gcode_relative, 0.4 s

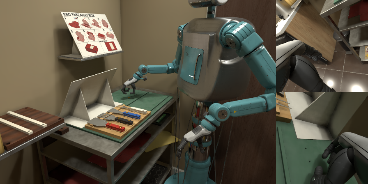R 386 -419 914, 7 0 -100, 99 -8 7, 13, tips 18 27 106, 17 67 108, 6 43 74. L 270 330 885, 0 0 -100, -100 0 0, 96, tips 15 12 123, 21 -106 124, 4 -106 125. Base. Camera 699 999 1432, -25 -91 -32, -96 26 0

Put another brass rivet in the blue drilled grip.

T1 G91 G1 X-5.0 Y-22.0 Z-17.7 A0.0 B0.0 C0.0 S13.0
